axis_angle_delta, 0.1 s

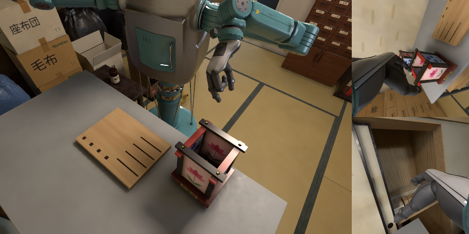R 525 -292 480, 85 26 -45, 44 -83 36, 96, tips 15 -12 123, 21 106 124, 4 106 125. L 416 388 296, 14 47 -87, -96 28 -1, 33, tips 15 -13 125, 15 -80 125, 7 -44 74. Base. Camera 868 434 690, -59 -26 -77, -43 90 3

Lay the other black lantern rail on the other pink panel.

done
